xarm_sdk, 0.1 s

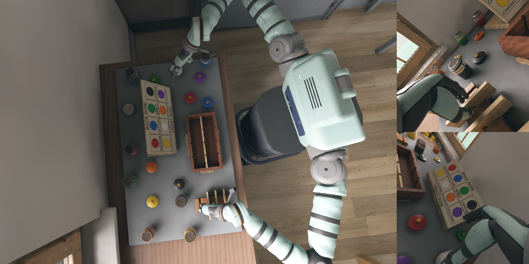R 496 -302 168, 0 0 -100, 94 34 0, 81, tips 13 -10 103, 18 89 104, 3 90 105. L 547 267 57, 0 0 -100, -99 15 0, 17, tips 12 -25 104, 17 -54 105, 4 -54 105. Base. Camera 541 98 1105, -4 -14 -99, -96 27 0
right.set_servo_cartesian([495.8, -302.0, 167.5, 179.9, 0.3, 109.8])
right.set_gripper_position(850)
right.move_thumb(12.6, -10.3, 103.3)
right.move_index(17.8, 89.0, 104.3)
right.move_middle(3.4, 89.6, 105.3)
left.set_servo_cartesian([546.8, 266.8, 57.5, 179.9, 0.1, -98.7])
left.set_gripper_position(179)
left.move_thumb(12.2, -24.8, 104.2)
left.move_index(17.3, -54.3, 105.4)
left.move_middle(3.8, -54.4, 105.0)
base.move(0.0, 0.0, 0.0)

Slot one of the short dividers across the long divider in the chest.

right.set_servo_cartesian([495.6, -302.1, 167.5, 179.9, 0.3, 109.8])
left.set_servo_cartesian([546.6, 265.9, 55.4, 180.0, 0.1, -98.7])
left.set_gripper_position(180)
left.move_thumb(12.3, -24.6, 104.3)
left.move_index(16.6, -54.7, 105.5)
left.move_middle(3.8, -54.5, 105.0)
base.move(0.2, 0.1, 0.0)
